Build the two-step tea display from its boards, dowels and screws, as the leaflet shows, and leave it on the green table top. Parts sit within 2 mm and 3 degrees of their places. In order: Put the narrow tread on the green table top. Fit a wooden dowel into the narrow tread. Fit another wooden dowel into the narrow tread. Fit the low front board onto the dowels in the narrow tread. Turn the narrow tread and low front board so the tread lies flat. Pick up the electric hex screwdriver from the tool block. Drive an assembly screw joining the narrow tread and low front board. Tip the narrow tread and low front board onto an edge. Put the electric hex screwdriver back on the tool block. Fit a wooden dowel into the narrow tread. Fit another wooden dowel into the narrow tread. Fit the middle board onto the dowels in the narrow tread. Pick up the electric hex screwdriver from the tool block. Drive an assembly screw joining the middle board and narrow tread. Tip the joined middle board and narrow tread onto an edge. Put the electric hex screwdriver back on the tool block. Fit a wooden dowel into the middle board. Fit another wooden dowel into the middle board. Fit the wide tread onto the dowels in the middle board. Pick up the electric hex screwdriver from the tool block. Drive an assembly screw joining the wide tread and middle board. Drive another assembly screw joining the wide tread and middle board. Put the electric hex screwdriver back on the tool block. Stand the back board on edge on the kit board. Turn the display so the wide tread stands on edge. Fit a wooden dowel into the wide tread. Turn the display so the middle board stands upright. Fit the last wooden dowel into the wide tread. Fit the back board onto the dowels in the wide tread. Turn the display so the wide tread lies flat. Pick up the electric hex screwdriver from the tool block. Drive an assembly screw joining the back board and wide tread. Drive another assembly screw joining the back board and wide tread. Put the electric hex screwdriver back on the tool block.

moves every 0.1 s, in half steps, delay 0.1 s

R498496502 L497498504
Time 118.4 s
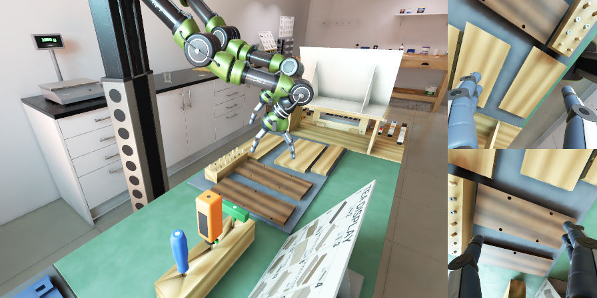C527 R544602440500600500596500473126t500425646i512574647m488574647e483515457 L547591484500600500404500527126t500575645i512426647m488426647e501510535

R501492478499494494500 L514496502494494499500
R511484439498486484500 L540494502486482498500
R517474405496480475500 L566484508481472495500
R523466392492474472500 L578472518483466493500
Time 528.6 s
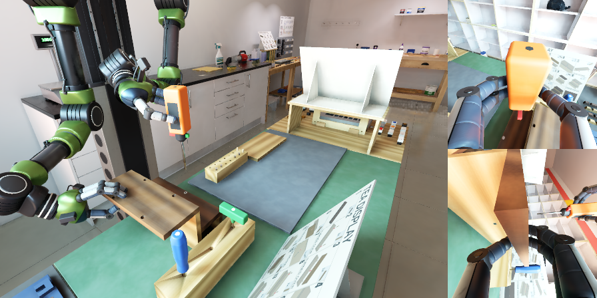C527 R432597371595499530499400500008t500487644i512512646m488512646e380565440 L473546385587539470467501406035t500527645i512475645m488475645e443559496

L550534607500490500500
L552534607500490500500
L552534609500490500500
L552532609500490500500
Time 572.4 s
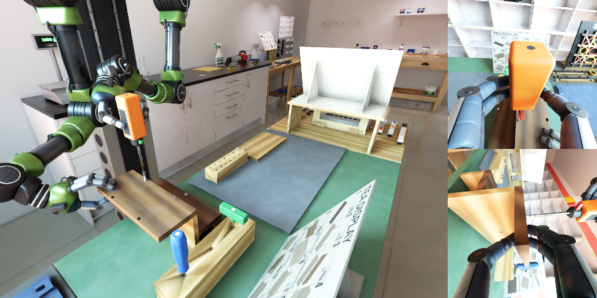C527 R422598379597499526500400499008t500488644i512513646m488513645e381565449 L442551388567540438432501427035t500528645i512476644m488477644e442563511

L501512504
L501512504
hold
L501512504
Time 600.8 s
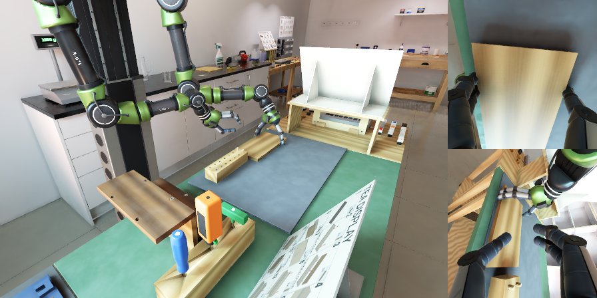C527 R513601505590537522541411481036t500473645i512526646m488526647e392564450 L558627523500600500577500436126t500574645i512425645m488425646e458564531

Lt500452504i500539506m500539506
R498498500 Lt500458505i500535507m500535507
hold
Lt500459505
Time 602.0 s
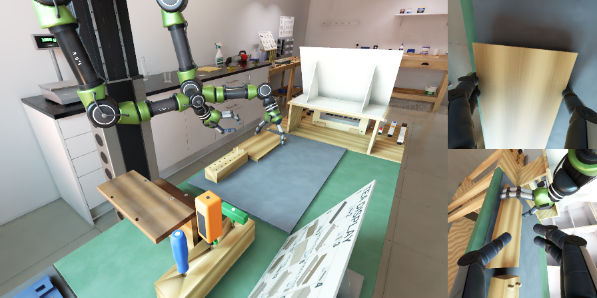C527 R513601505590537522541411481036t500473645i512526646m488526647e393564450 L558626523491599507577511437126t500573645i512427646m488427646e462564530

L486484498517484523500t500462506i500529506m500529506
L484484498517484523500t500463506i500528506m500528506
L486484498516482525500t500464506
L486484498516482525500
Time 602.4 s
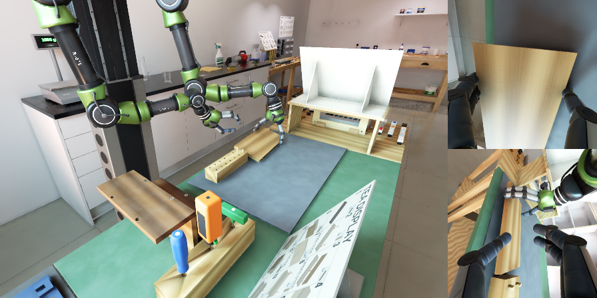C527 R513601505590537522541411481036t500473645i512526646m488526647e393564450 L556623523478596515580527446126t500573645i512427646m488427646e467563529

L486486498514482524500
L484488500513480522500
L482492501509478518500
L484496502506484511500
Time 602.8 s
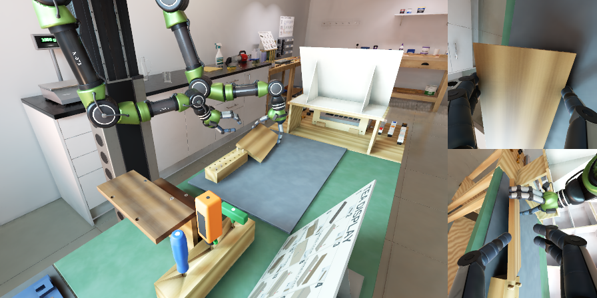C527 R513601505590537522541411481036t500473645i512526646m488526647e393564450 L553620522464591519581541457126t500573645i512427646m488427646e473562528

Lt500465506i500526506m500526506
L494500501503496505500
hold
hold
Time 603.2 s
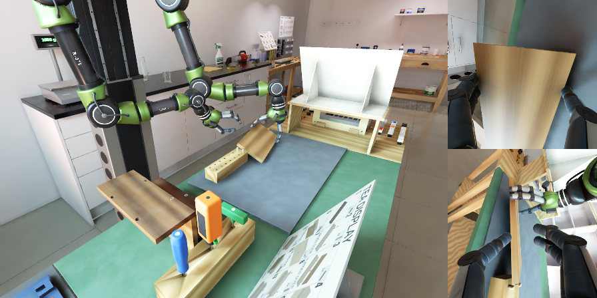C527 R513601505590537522541411481036t500473645i512526646m488526647e392564450 L552619523460590518582544462126t500573645i512427646m488427646e474562528

R514528502500502502500
R531556507499506504500
R551564508
R562552507
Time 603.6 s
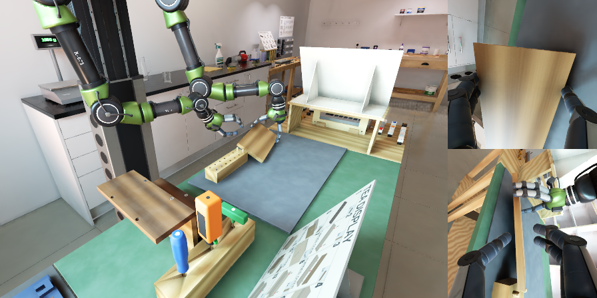C527 R516607505590538520542411480036t500473645i512526646m488526647e395563451 L552619523460590518582544462126t500573645i512427646m488427646e474562528

R568540506
R566532506
R560526507
R549520508
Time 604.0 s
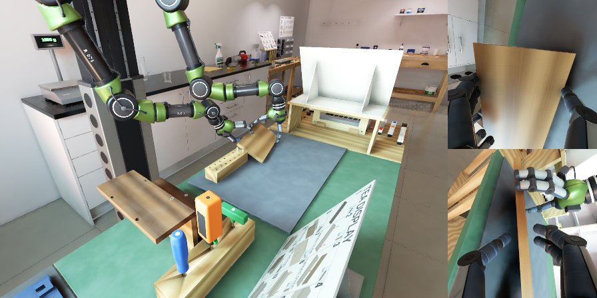C527 R529615507590538520542411480036t500473645i512526646m488526647e408560456 L552619523460590518581544462126t500573645i512427646m488427646e474562528

R529512507
hold
R500500500
Rt500504500i500496500m500496500
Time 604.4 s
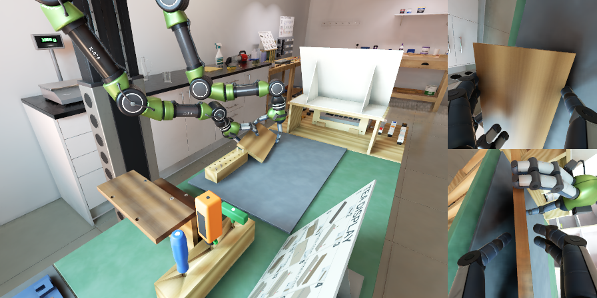C527 R534617508590538520542411480036t500473645i512526646m488526647e415557459 L552619523460590518581544462126t500573645i512427646m488427646e474562528

Rt500505500m500495500
Rt500505500i500496500m500495500
Rt500505500i500496500m500495500
Rt500505500i500496500m500495500
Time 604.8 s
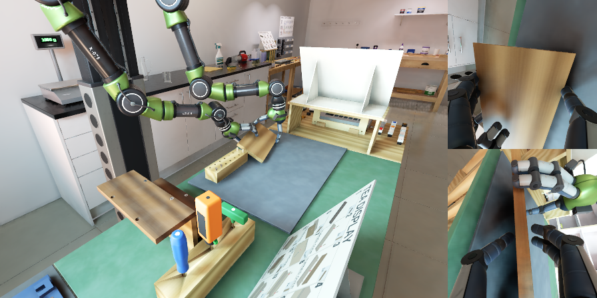C527 R534617508590538520542411480026t500478645i512522646m488521647e415557459 L552619523460590518581544462126t500573645i512427646m488427646e474562528

Rt500505500i500496500m500495500
Rt500505500i500496500m500495500
Rt500505500i500496500m500495500
Rt500505500i500496500m500495500
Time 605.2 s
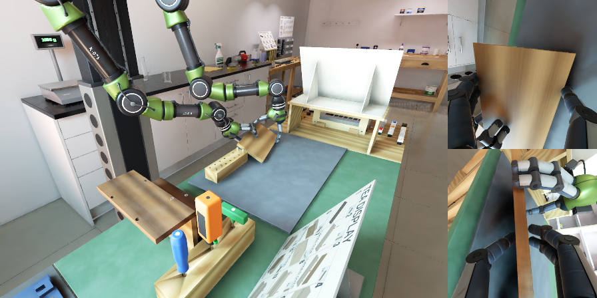C527 R534617508590538520542411480015t500484645i512517646m488516647e415557459 L552619523460590518581544462126t500573645i512427646m488427646e474562528

Rt500501500i500496500m500499500
Ri500495500m500500499
Rt500510496i500494498m500492497
Rt500526486i500482492m500478491
Rt500538473i500471483m500468483
Rt500540470i500468481m500465480
Ri500468481
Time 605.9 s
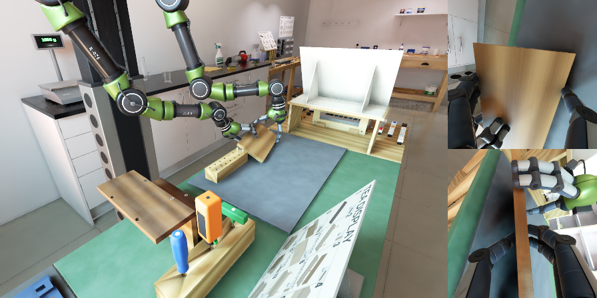C527 R535617508590538520542411480008t500488644i512514646m488513646e415557459 L552619523460590518581544462126t500573645i512427646m488427646e474562528

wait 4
Lt500483505i500513504m500513504
Lt500501500i500500501m500500501
Lt500502500i500499500m500499500
Lt500503500i500498500m500498500
Lt500504499i500498499m500498499
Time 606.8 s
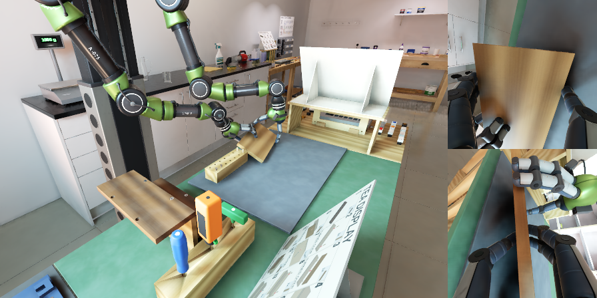C527 R534617508590538520542411480008t500488644i512514646m488513646e415557459 L551619523460590518582544463126t500574645i512424645m488424645e474562528

Lt500509496i500494497m500494497
Lt500510495m500495497
Rt500538472 Lt500511494i500497498m500497498
Lt500509494
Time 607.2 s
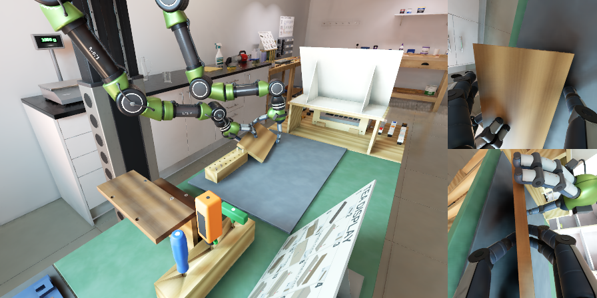C527 R534617508590538520542411480008t500488644i512513646m488513646e415557459 L552619523460590518582544463126t500579643i512419643m488419643e474562528

hold
hold
Lt500503499
Lt500502500
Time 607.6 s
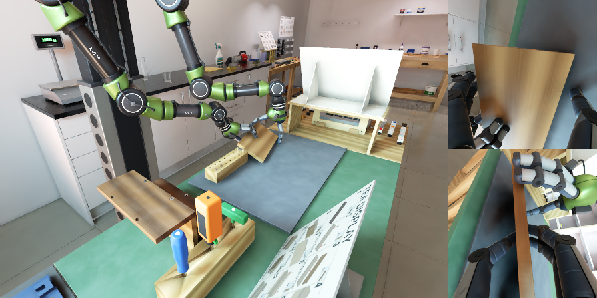C527 R534617508590538520542411480008t500488644i512513646m488513646e415557459 L552619523459589518582545463126t500585639i512419642m488419642e474562528

Lt500501500
hold
L500500498t500500501
L507482495
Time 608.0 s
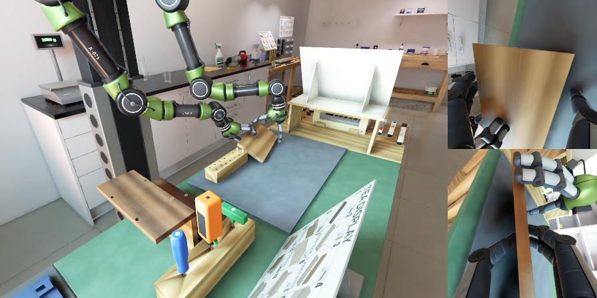C527 R534617508590538520542411480008t500488644i512513646m488513646e415557459 L552619523459590518582545463126t500585640i512419642m488419642e474562528

L522450489t500499500
L532418487498502500500t500498500
L532402491497504495500t500498500
R494480501 L505404507493510493500t500499501
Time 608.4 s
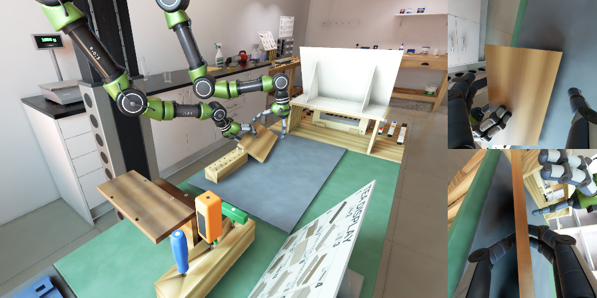C527 R534617508590538520542411480008t500488644i512513646m488513646e415557459 L556610521459590518581544462126t500583641i512419642m488419642e478560527

R485448506 L463412533485518492500t500499501
R474420498502502502500 L436424561480524487500
R467408481505506505500t500537473i500467480 L432432585478528483500
R463416448509510509500 L450448577482524485500t500493504i500508504m500509504
